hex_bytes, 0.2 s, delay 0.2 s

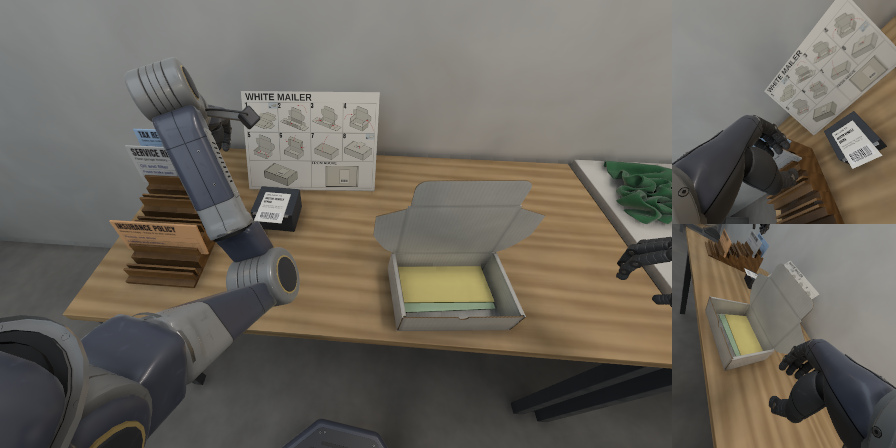R 516 433 241, -11 99 13, -63 -17 76, 42, tips 15 19 124, 21 76 125, 4 76 125, -13 76 122, -28 78 109. L -247 363 517, -20 97 12, -4 11 -99, 31, tips 15 -24 125, 21 -70 126, 4 -70 125, -13 -71 121, -27 -72 109. Base. Head 11 49. Camera 1440, 0 75 66, 100 0 0

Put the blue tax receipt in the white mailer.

8008008008008008008FD8008008008008008008008008008008008008008008005BE60D83381780A82DAF5800800800800800800800800800800800800801810800800800800800800
